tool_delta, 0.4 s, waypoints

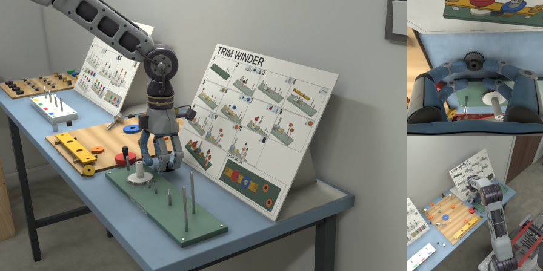R -124 506 1147, -7 100 -4, 52 0 -86, 26, tips 18 -21 130, 18 21 131, -18 21 130, -18 -21 130. Base. Camera 1335, -2 35 94, 100 4 0

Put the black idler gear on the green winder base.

R500500500500500500493t500504500i500496499m500496500r500504500 B499500500
